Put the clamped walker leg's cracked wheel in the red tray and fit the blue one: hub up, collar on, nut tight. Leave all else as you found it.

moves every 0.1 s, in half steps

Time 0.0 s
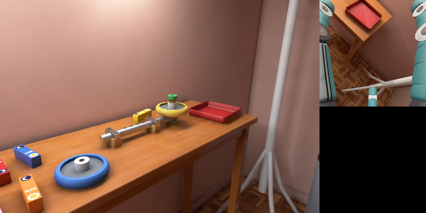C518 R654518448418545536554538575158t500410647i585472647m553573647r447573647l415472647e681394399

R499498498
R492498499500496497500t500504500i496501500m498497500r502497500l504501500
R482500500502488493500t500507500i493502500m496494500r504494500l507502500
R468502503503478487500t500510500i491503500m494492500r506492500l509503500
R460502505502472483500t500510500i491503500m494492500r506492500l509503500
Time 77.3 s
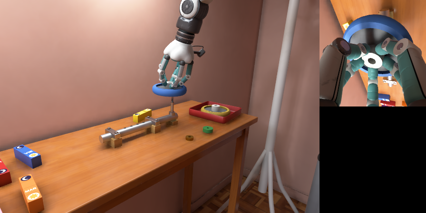C518 R512539447475595520463510408027t500480646i520493646m513518647r487518646l478493646e578401393

R518516522502504499500
R509512508
R504504502500502500500
hold
hold
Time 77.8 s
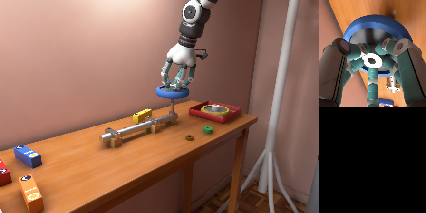C518 R514542450476595521460510409027t500480646i520493646m513518647r487518646l478493646e578403395

R502496499
hold
R502496499
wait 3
R503498500
R503502500497500500500
R503504500496500501500
R503504500496500501500
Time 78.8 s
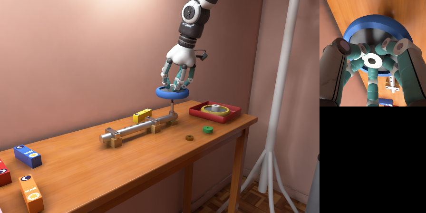C518 R514542450476595520460509409027t500480646i520493646m513518647r487518646l478493646e578404396

R503504500497500500500i479505488m482482485r513480486l521511487
R503506500
R503508500
R502508499
R503508497
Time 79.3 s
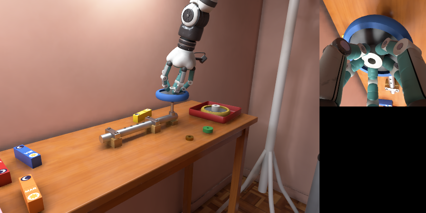C518 R514545450476595518460508408027t500480646i520493646m513518647r487518646l478493646e577406397

R504508499
R503508500
R501508502
R503508500
R503510500
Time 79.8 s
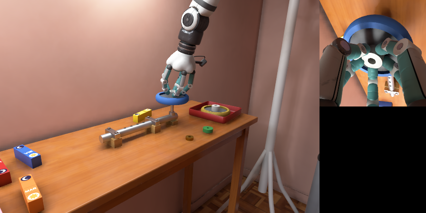C518 R514548450476595518460508408027t500480646i520493646m513518647r487518646l478493646e576408398

R503510500
R502508499
R502508499
R503508500
R503510500
